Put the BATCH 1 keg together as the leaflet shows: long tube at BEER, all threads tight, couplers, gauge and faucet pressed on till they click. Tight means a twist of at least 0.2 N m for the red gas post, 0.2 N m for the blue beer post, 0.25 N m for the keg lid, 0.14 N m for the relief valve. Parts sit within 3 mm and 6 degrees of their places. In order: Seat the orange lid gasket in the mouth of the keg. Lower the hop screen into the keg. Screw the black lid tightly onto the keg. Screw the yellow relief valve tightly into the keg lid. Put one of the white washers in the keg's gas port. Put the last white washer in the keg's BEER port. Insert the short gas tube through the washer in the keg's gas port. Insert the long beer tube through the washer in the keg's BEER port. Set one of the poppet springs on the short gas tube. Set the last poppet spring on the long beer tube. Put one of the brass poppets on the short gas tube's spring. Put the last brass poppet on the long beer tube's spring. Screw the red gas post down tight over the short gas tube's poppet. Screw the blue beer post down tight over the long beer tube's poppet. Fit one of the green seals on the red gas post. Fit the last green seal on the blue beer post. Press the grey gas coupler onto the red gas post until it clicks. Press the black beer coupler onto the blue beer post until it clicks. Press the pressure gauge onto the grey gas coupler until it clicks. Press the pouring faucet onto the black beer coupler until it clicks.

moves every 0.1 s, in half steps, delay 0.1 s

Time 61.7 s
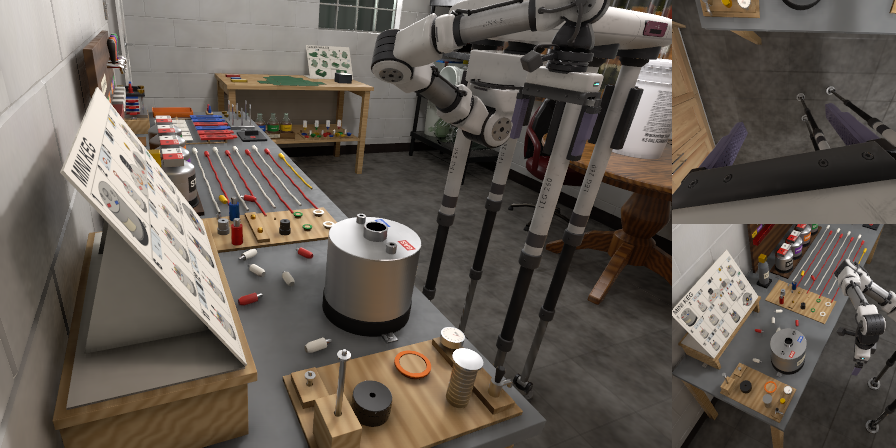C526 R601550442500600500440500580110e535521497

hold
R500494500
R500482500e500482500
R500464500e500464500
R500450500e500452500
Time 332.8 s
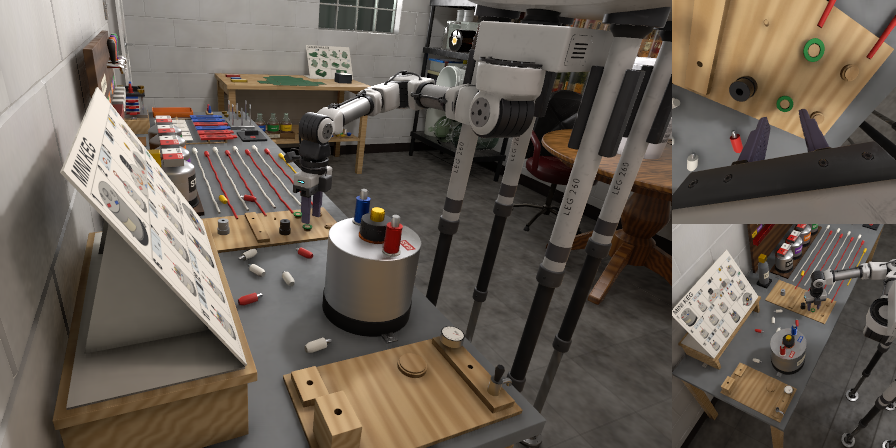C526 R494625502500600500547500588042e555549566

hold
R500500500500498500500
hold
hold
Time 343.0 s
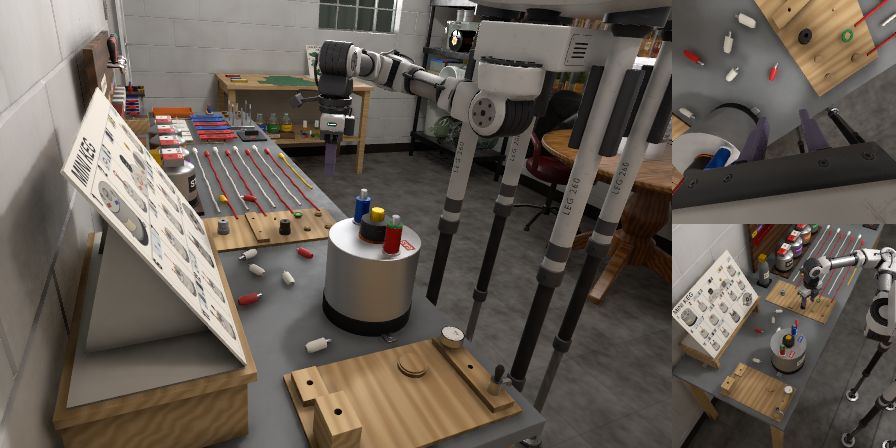C526 R502584481501600500505500600042e544537560

R459552591e554532535
R461554587
R463558585
R463562582501500502500
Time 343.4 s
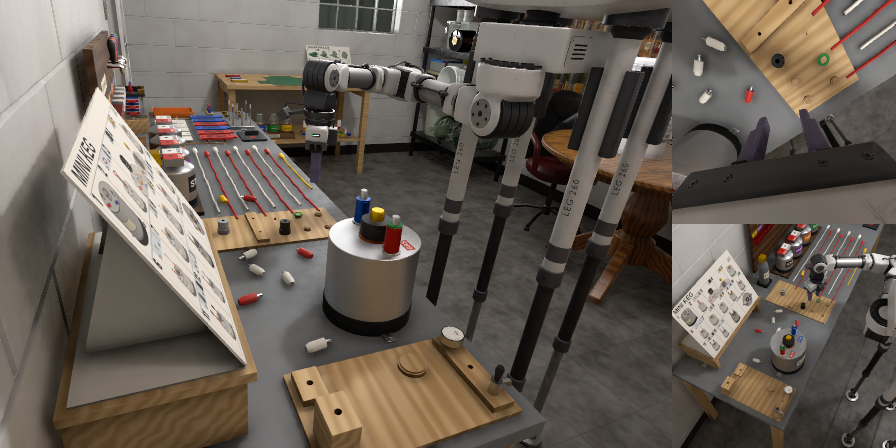C526 R495594497501600500505500600042e552542565

R464568581e534532515
R466574574e528530510
R470580569e526536509
R475584556e520540504
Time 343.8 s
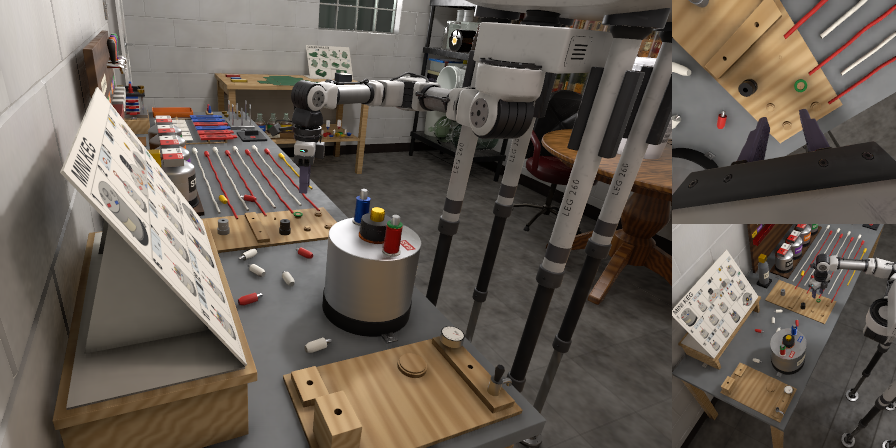C526 R487611515501600500505500600042e560552568

R480584544e510538499
R488568526e507530499
R494546511500500503500e503522497
R498522501
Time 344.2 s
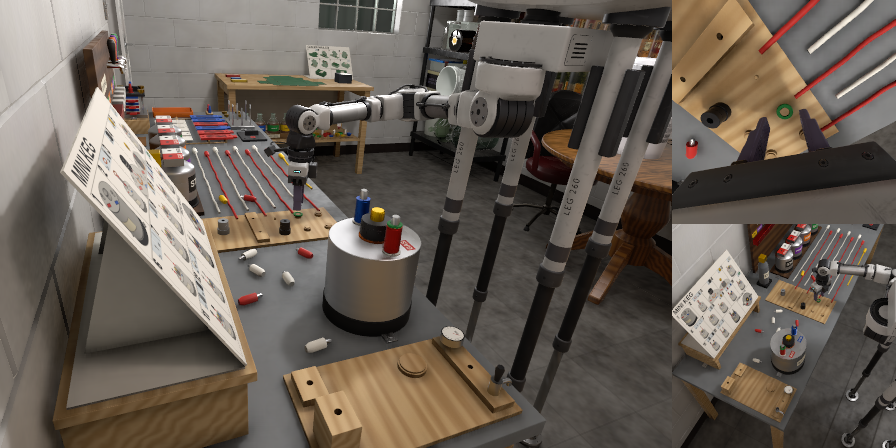C526 R485624521501600500505500600042e562557568

R500508500
hold
hold
hold
R502506499
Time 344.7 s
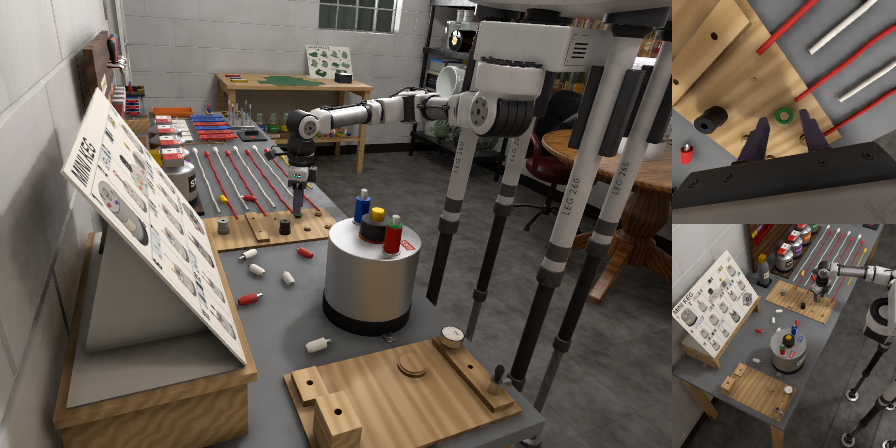C526 R485626521500600500505500600042e562559568

R502514499500500500489
R503518500
R500516500
R500510500
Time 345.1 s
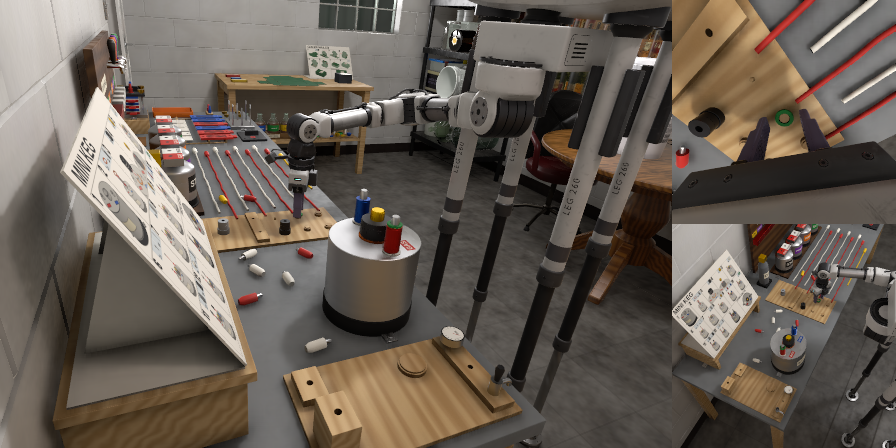C526 R485629521500600500505500600042e562560568

hold
hold
R500500500500500500483
hold
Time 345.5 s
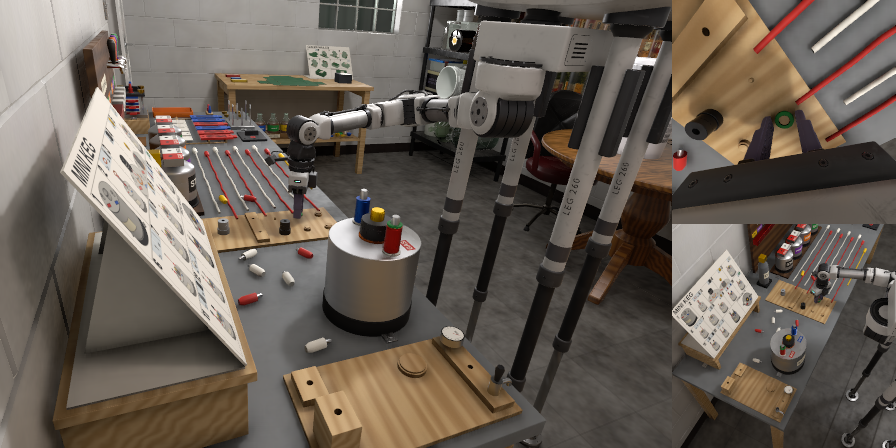C526 R485630521500600500505500600025e562561568

hold
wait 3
R502484499
R505464490
R514442470
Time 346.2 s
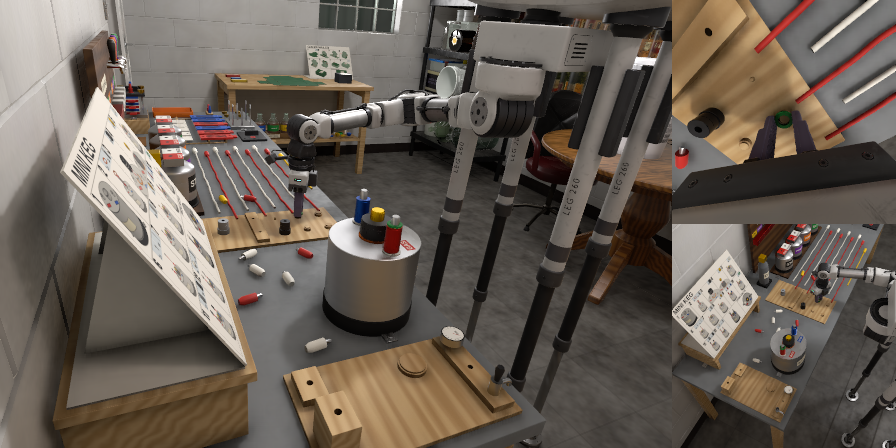C526 R485626520500600500505500600023e563559568

R524432448e486468499
R530428431500500497500e480462499
R534428423e474468494
R534432417e467470489
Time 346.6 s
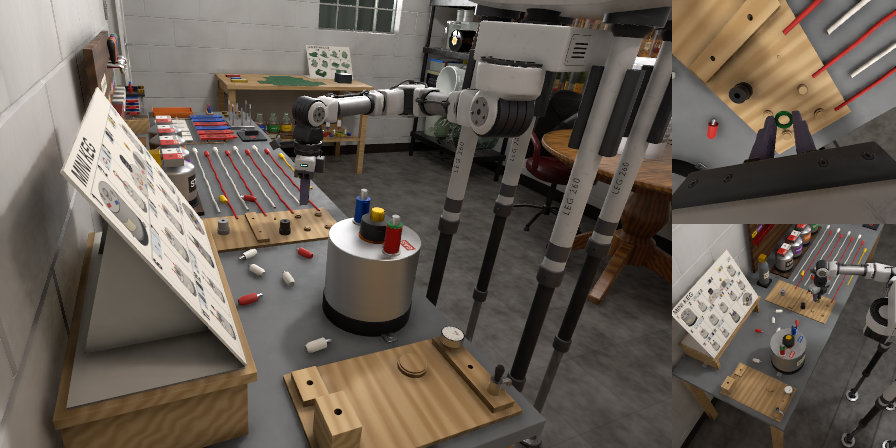C526 R491612508500600500505500600023e559553568

R537434415e464472486
R537436415e459472483
R537438415e452472475
R539440413e447468472
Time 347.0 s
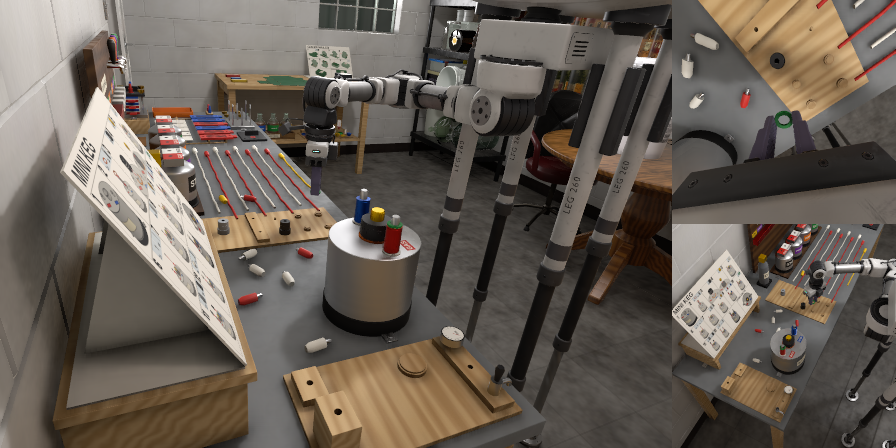C526 R498598490500600500505500600023e550547564

R538440412
R540444412
R539442411
R539446411e436460444
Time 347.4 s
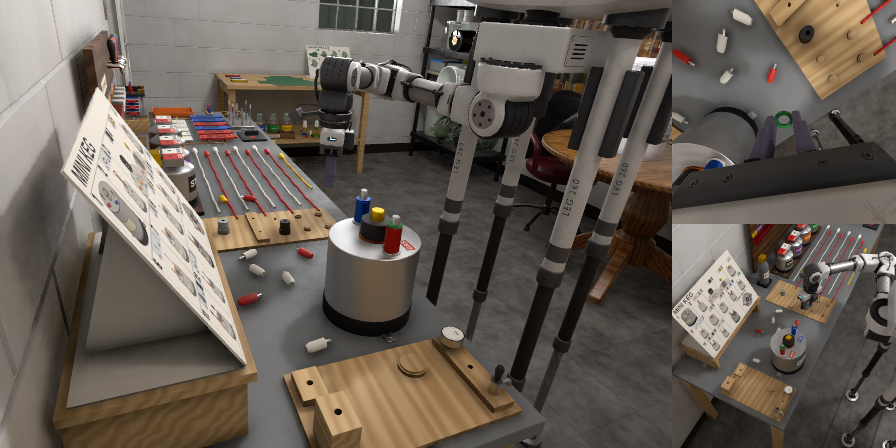C526 R505587474500600500505500600023e541541558

R538448409e436456439
R539450408e437452427
R541454407e440456425
R539462408e445460421
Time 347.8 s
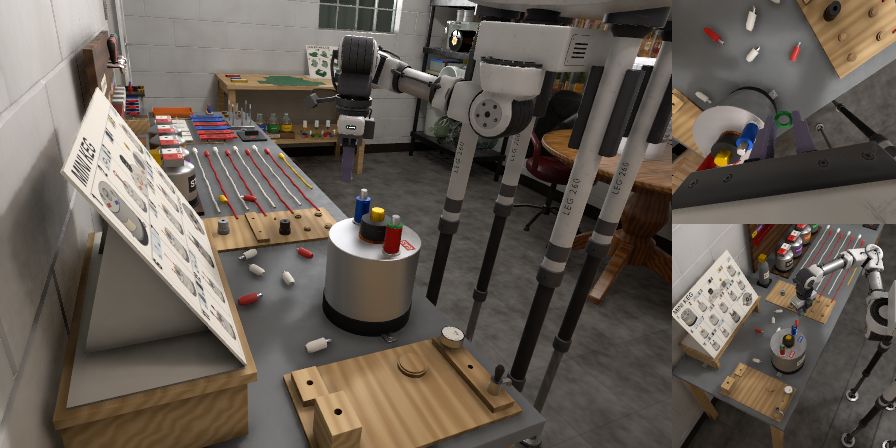C526 R514575453500600500505500600023e525530541

R536474416e453466424
R526492438
R515508463
R505512485
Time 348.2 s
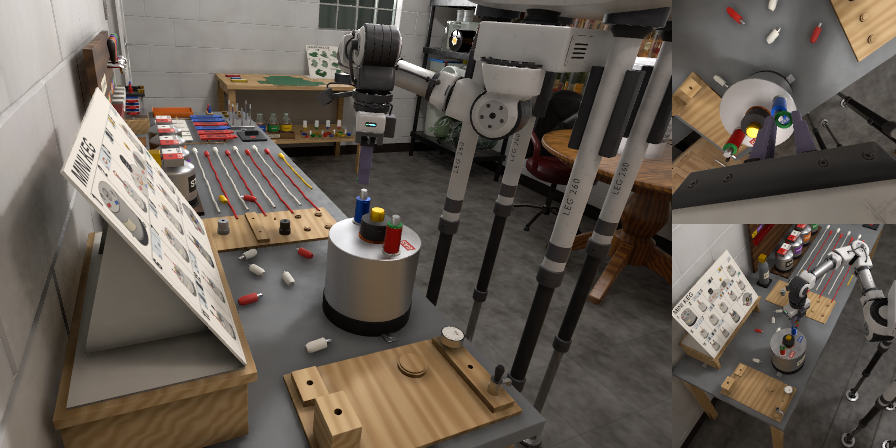C526 R520573439500600500505500600023e518525529

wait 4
R500500500
hold
hold
R501502502
R501504502
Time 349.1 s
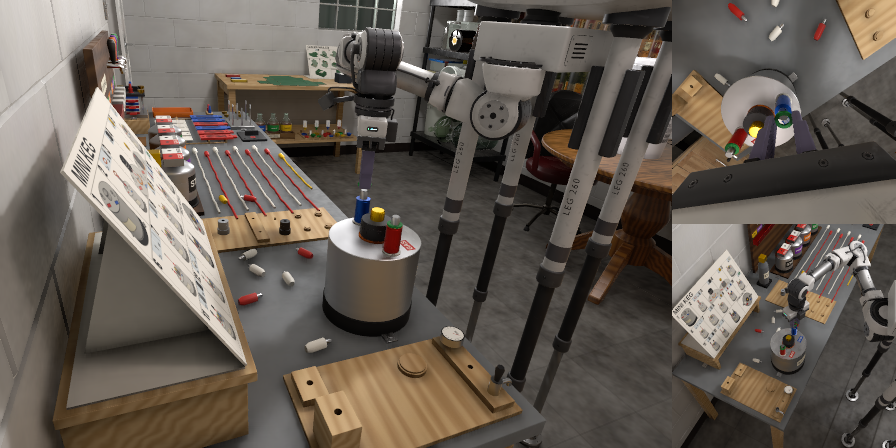C526 R520574439500600500505500600023e517526529

R502506499
R499508496
R499508496
R499506498
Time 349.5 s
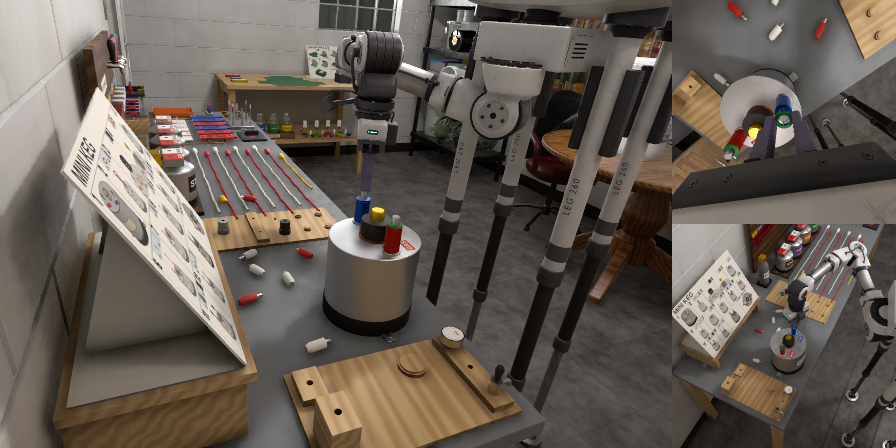C526 R520575438500600500505500600023e517526529

R500506500
R500508500
R500508500
hold
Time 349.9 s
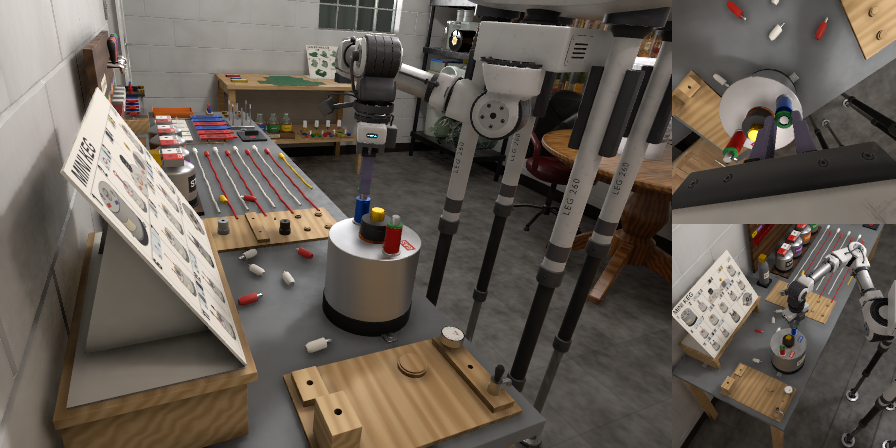C526 R520576438500600500505500600023e517527528

hold
R500510500
R500518500
R500526500
R500528500
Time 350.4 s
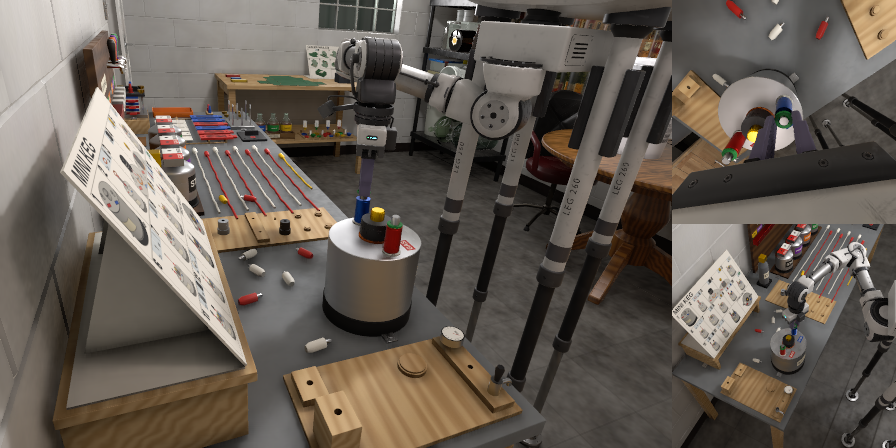C526 R520578438500600500505500600023e517528528

R500526500
R500522500
R500520500
hold
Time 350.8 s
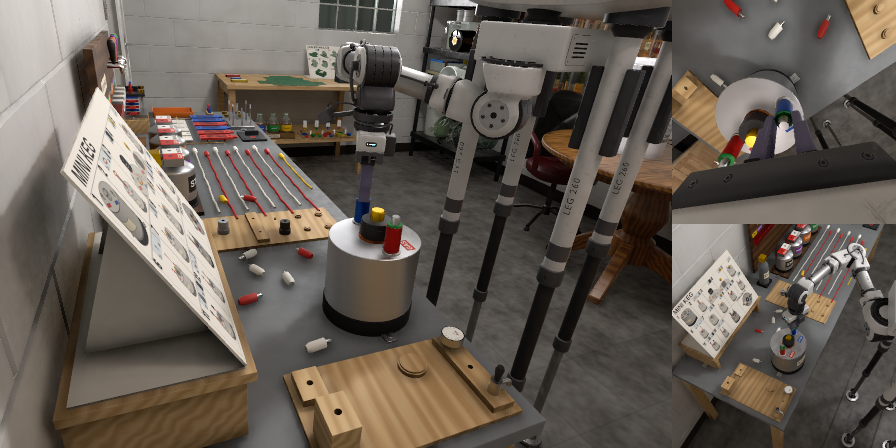C526 R520580438500600500505500600023e516529528

hold
R500510500
R500502500
R500500500
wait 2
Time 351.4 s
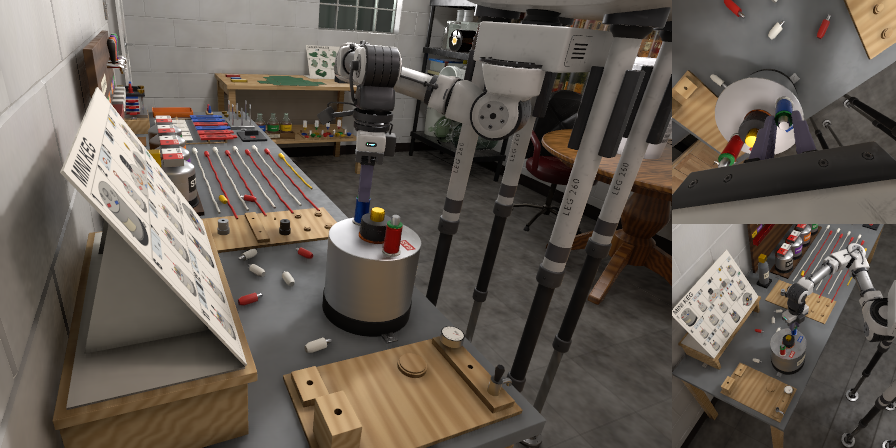C526 R520580438500600500505500600023e516530529

R500500500502500499512
hold
hold
hold
hold
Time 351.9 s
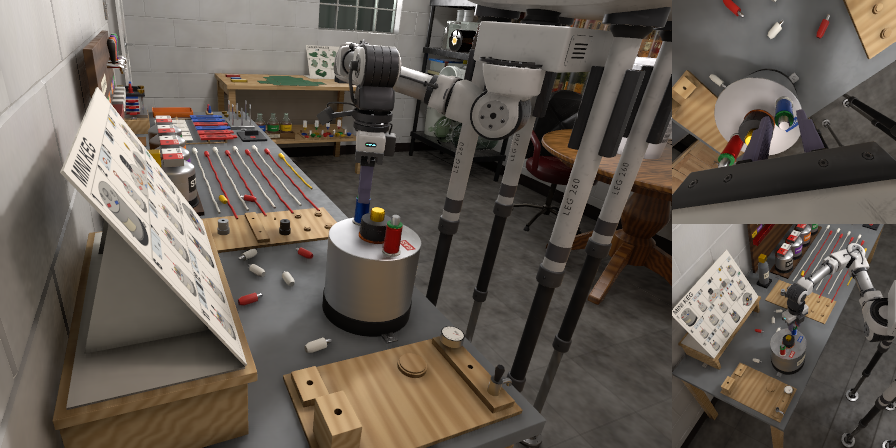C526 R520580438500600500505500600035e516529528

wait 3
R500484500
R498468501
R488464508e508480509
R473474518
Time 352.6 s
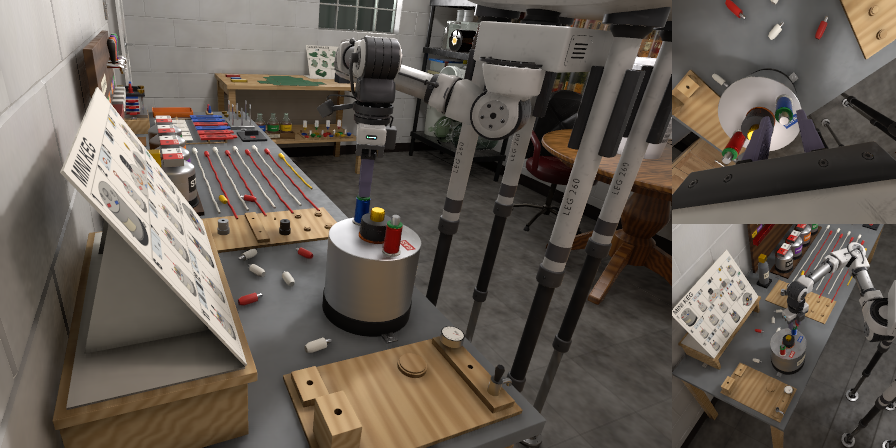C526 R519575439500600500505500600035e517527529

R449492533
R429512546500500500511
R415526555
R412534557e524528543
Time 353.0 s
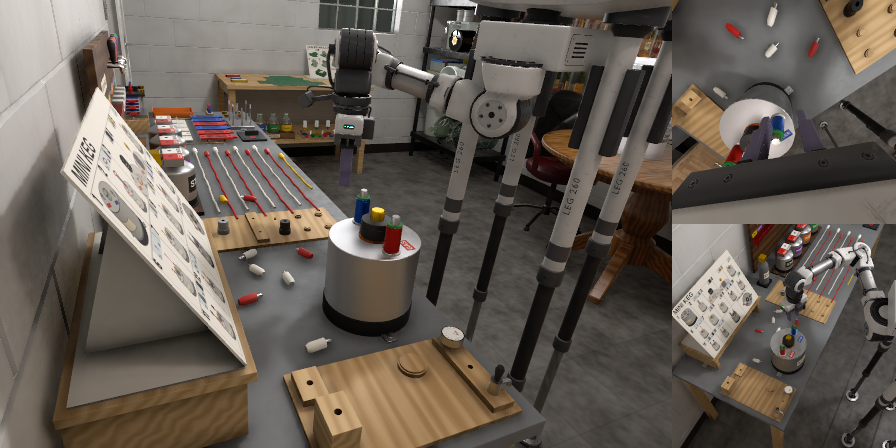C526 R506576448501600500505500600035e521531536

R412538557e520526533
R412540557e519526531
R414542556e514526522
R414546556500500503500e510524515
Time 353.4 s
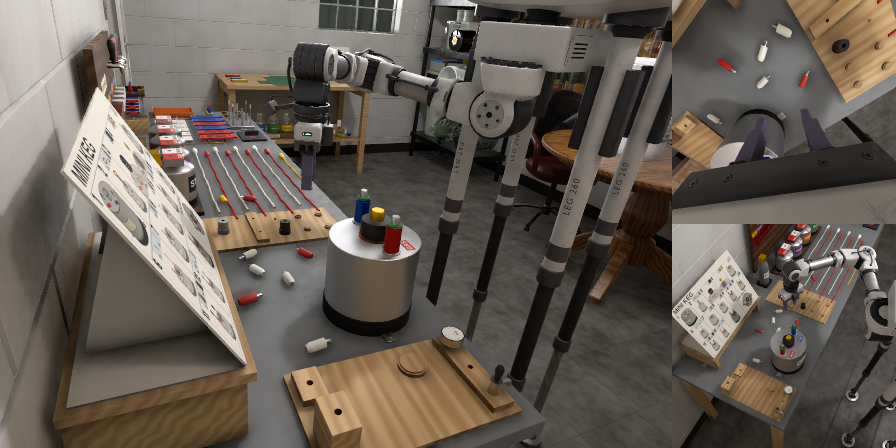C526 R489584460501600500505500600046e524536542

R414548553e508526512
R415548555e505528509
R415548555e501526502
R417550554e495526497
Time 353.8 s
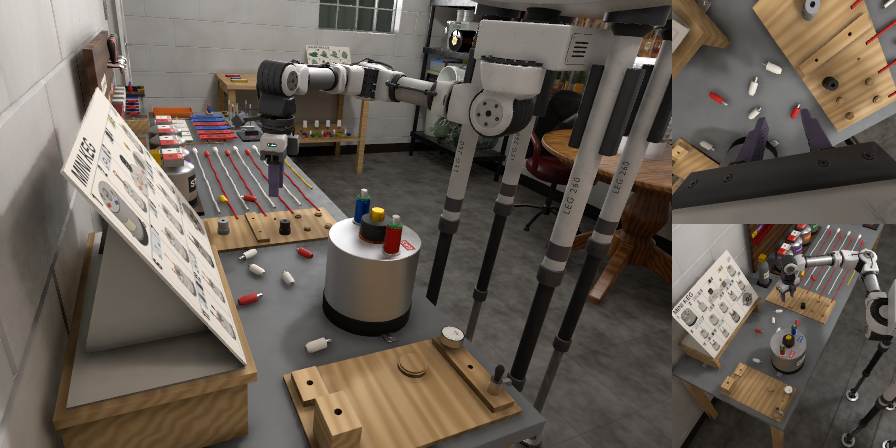C526 R473593470501600500505500600046e525540543

R417552551e492524491
R417550551
R418558552
R420558551
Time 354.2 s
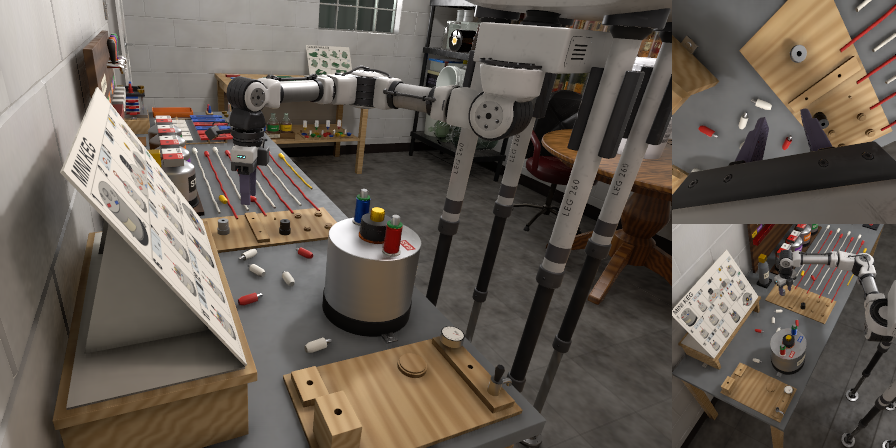C526 R455606482501600500505500600046e523547541

R426560546e485522476
R433560542
R453550528
R473538515
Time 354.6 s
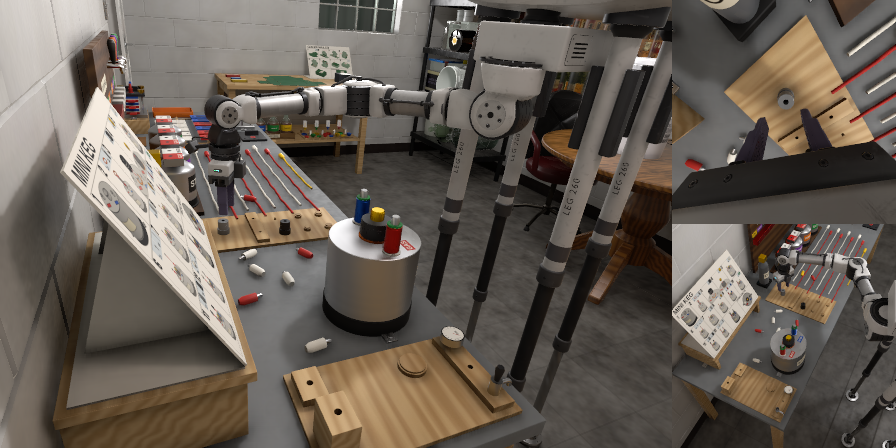C526 R443617491501600500505500600046e521551537

R488520505
hold
hold
hold
hold
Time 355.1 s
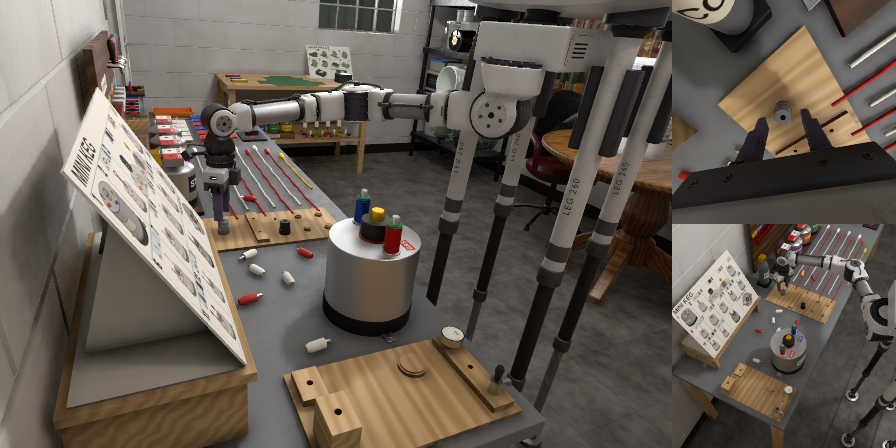C526 R441620492501600500505500600046e519554535

R503512497
R505524496500500500486
R503532497
R500530497
R499524498
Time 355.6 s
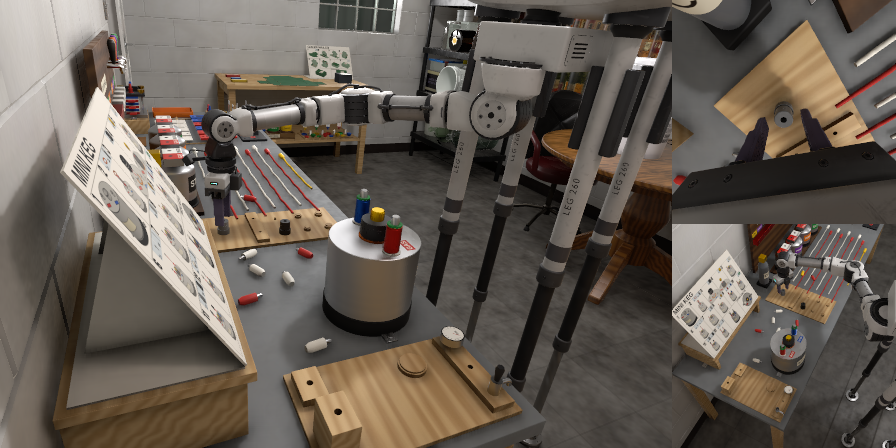C526 R441624491501600500505500600046e520556535

R500516500
R500508500
hold
hold
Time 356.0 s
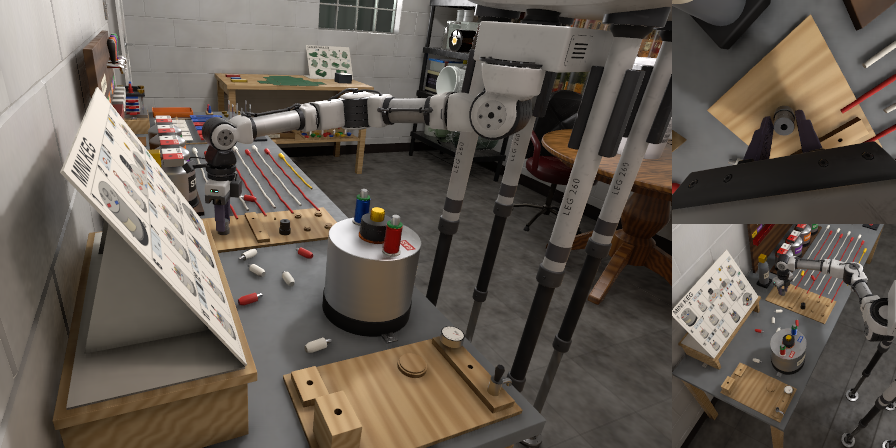C526 R441628491501600500505500600032e520558534

R500500500500500500483
hold
hold
hold
hold
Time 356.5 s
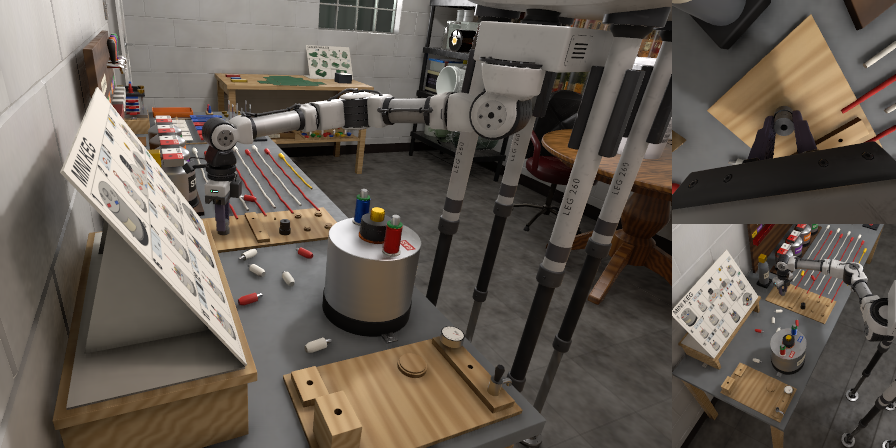C526 R441628491501600500505500600024e520558534

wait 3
R505484496
R514466488498500501500e506480513
R533444471e511470522
R554434456e508466522
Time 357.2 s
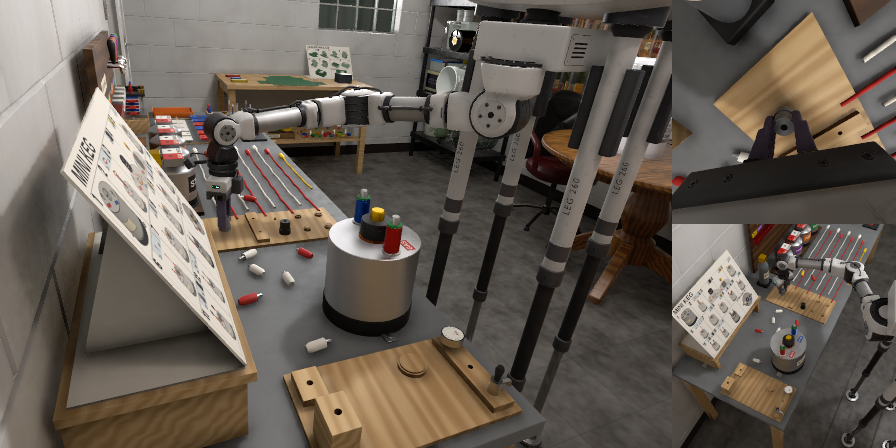C526 R444622488500600500505500600024e521555536

R567432442e509466519
R573434437
R576436435
R577440433
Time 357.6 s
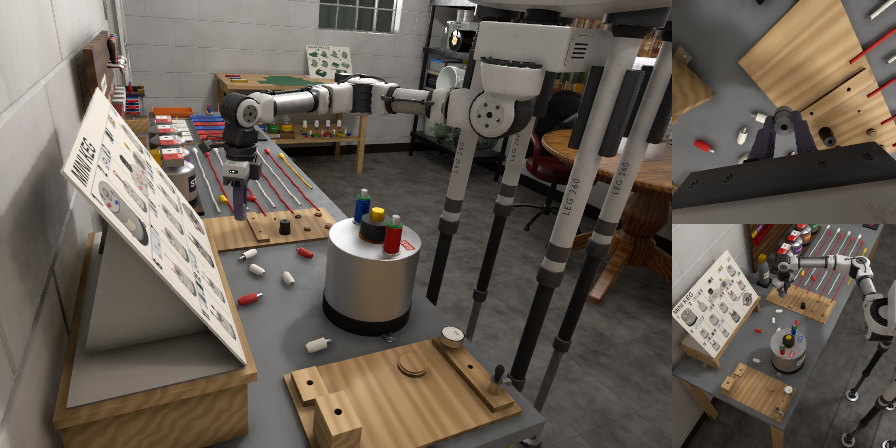C526 R456610478499600500505500600024e522550540

R577442433500500497500
R576442432
R579444432
R580446431
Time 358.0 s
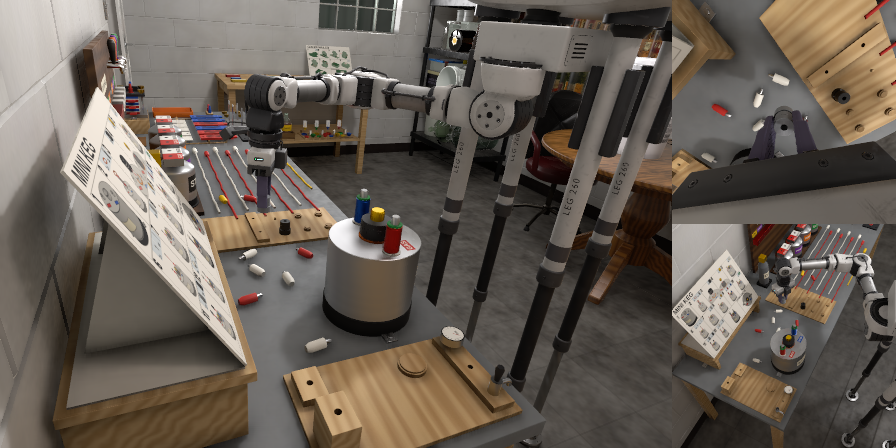C526 R473596462500600500505500600024e522545539

R579446429e483458475
R577448430e482448470
R580450431
R580452431
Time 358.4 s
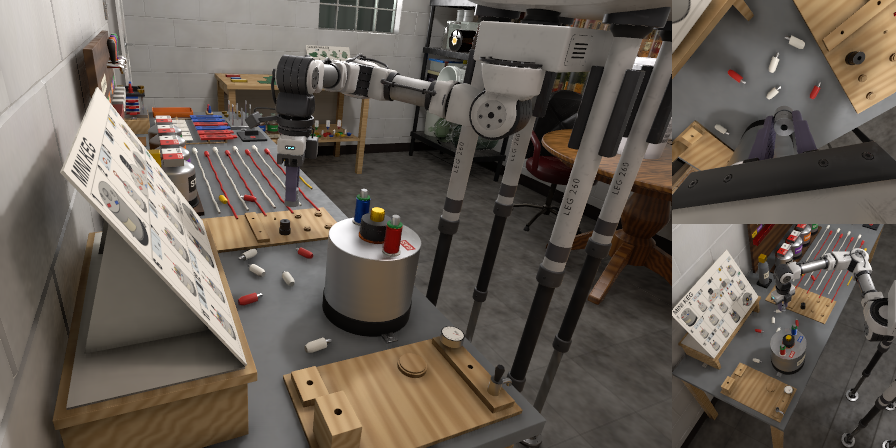C526 R487587450499600500505500600024e519538535

R579452429
R579454429e474468443
R582456429e476462439
R582458429e478460435
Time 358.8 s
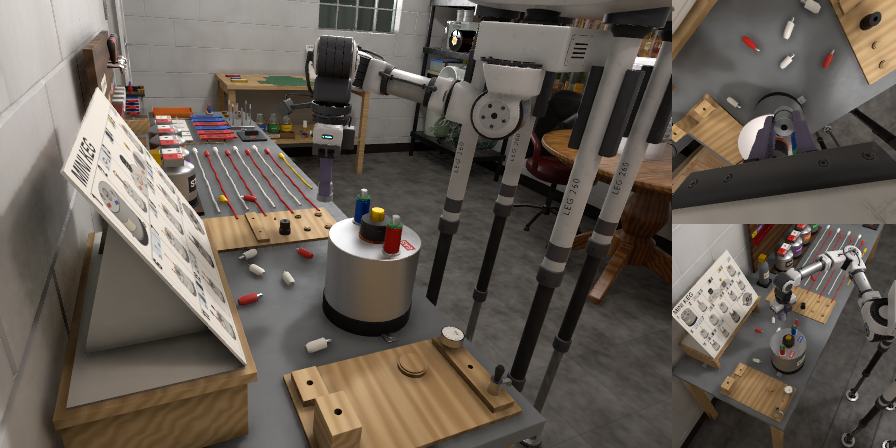C526 R504577435499600500505500600024e514532525

R580460428e478464426
R582464427e480466422
R580474428e483470417
R576484435e487474421
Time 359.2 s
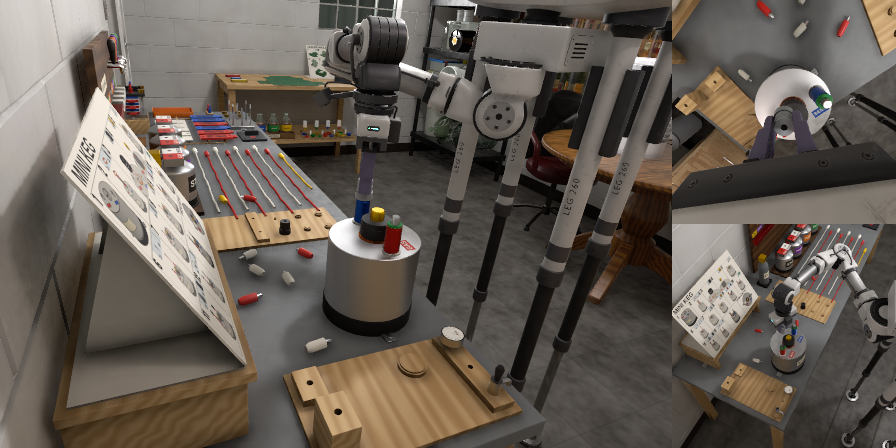C526 R521569420499600500505500600024e510524511

R554502453e491488441
R532516473e494500466
R512516487e495508485
Re499502496
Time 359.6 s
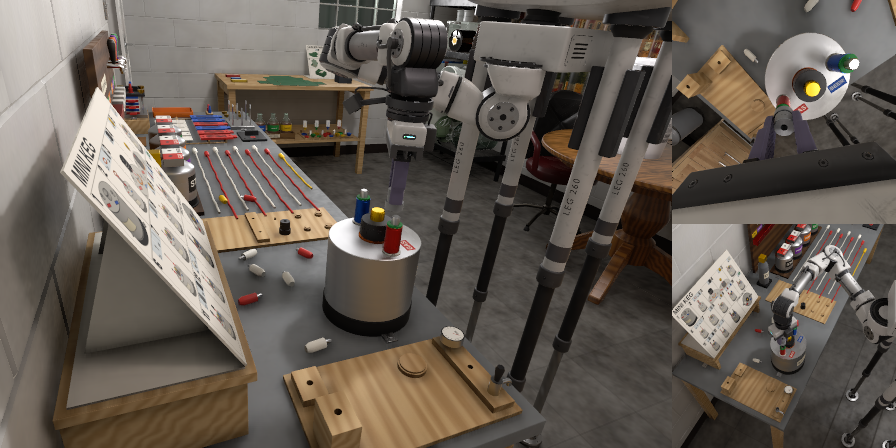C526 R531569411499600500505500600024e508521498

hold
hold
hold
R498500501502500499500
hold
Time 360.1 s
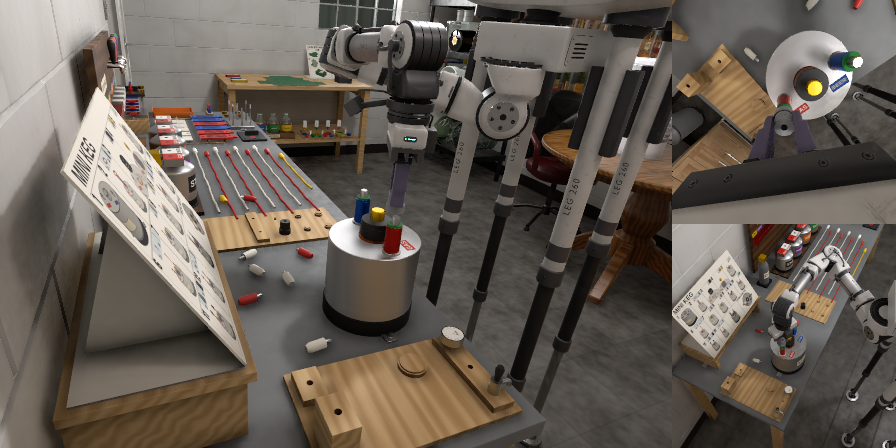C526 R531570411499600500505500600024e508521498

hold
hold
R504506499
R507512499
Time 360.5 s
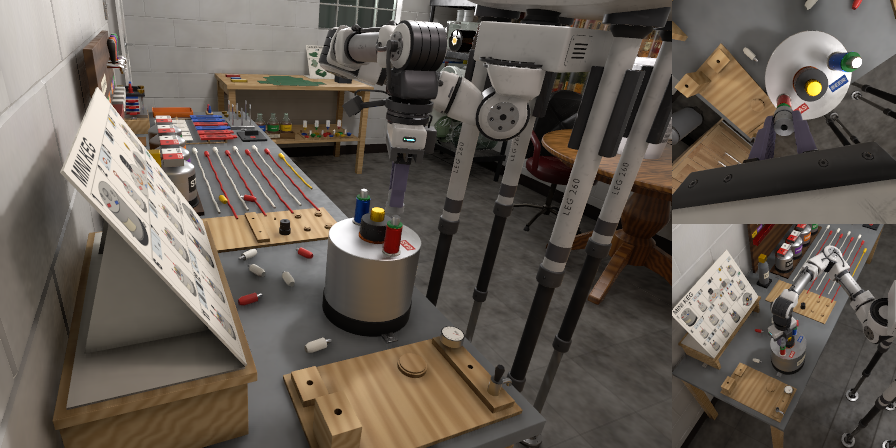C526 R531570411500600500505500600024e508522498

R506512500
R503508500
R500508500
R500510500
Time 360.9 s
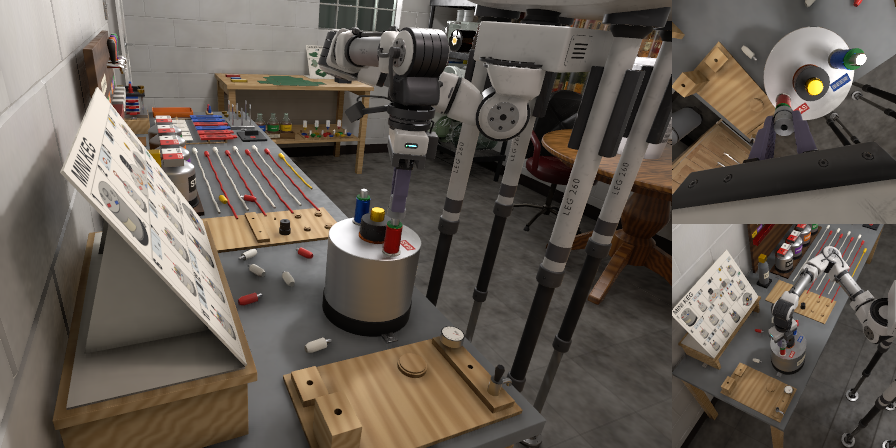C526 R531572411500600500505500600024e507522497

R500512500
R500514500
R500512500
R500510500
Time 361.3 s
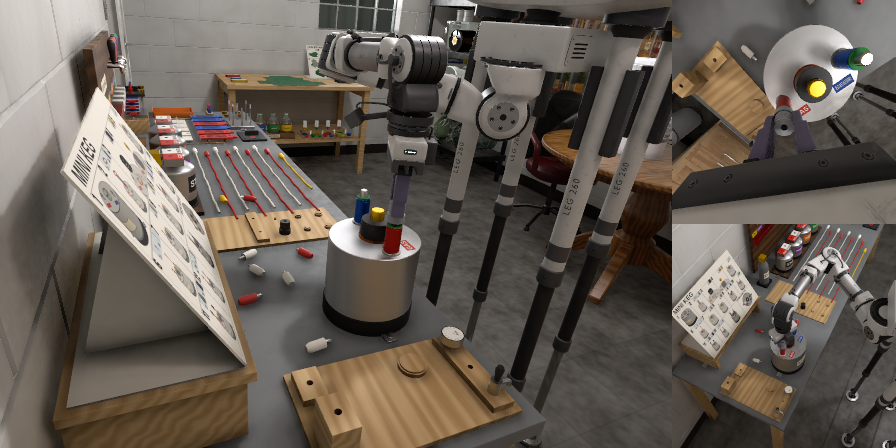C526 R531575411500600500505500600024e507524497

hold
hold
R500512500
R500518500
R500526500
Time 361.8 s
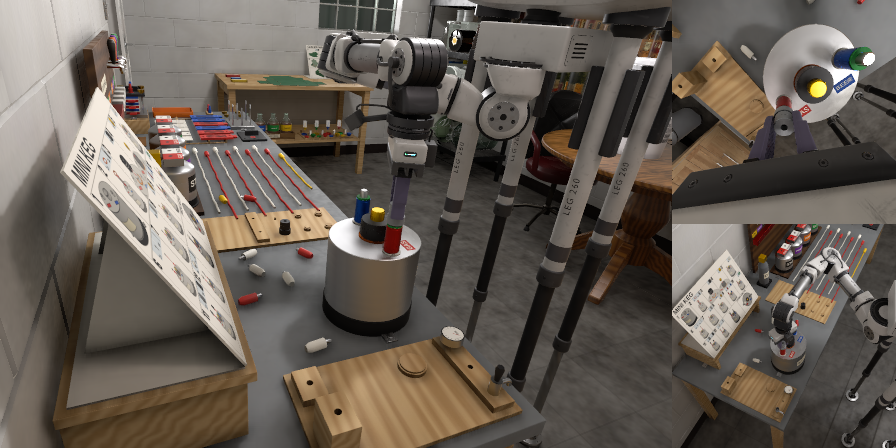C526 R531575411500600500505500600024e507524497

R498532501
hold
hold
hold
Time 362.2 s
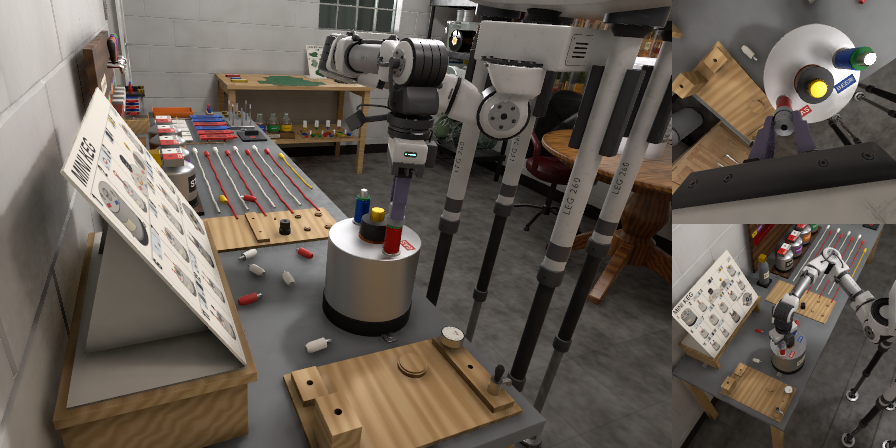C526 R532575410499600499505501600024e507525497

R500522503
R500512503
R500504503
R500496503
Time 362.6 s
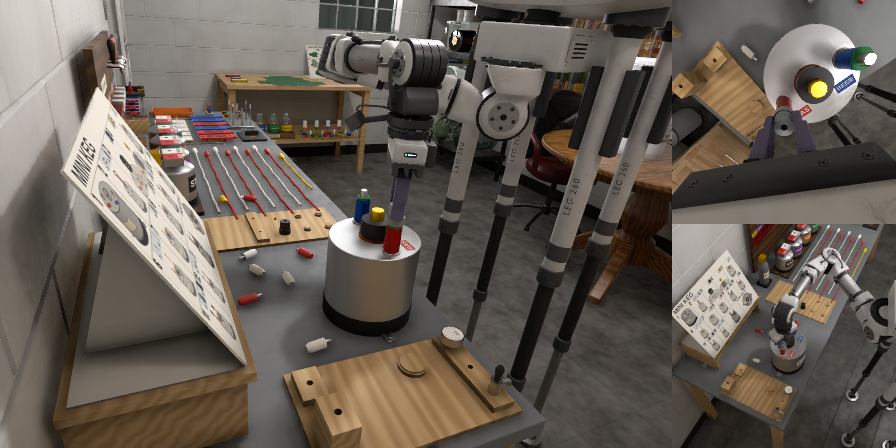C526 R532575410500600500505500600024e507525497

R500494503
hold
hold
R500494503500500500511
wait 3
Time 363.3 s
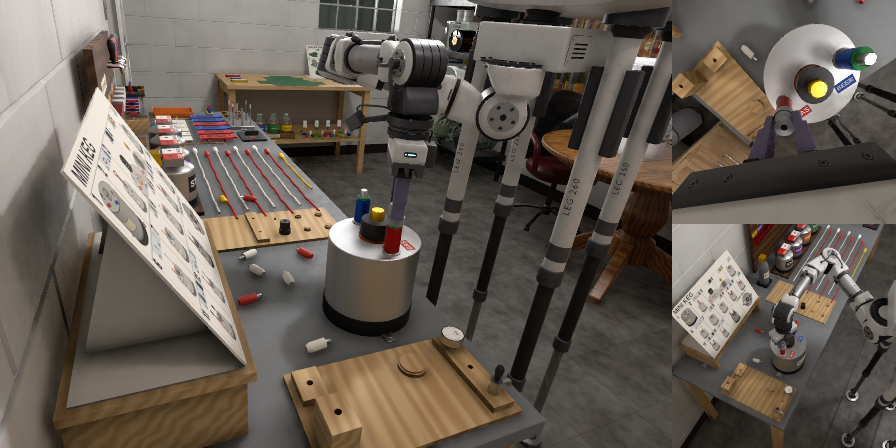C526 R532575410500600500505500600024e507525497

hold
hold
hold
hold
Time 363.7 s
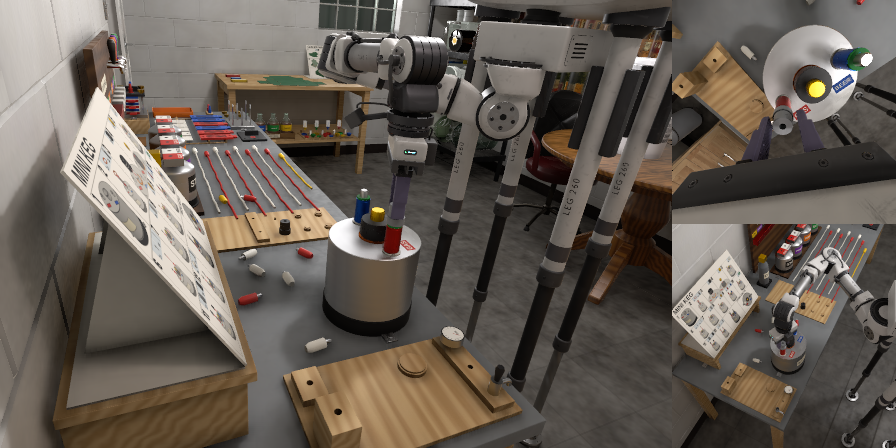C526 R531575411500600500505500600035e507524498

hold
R500484500e503486500
R498468501e506478500
R491460513
R479466531500500500511
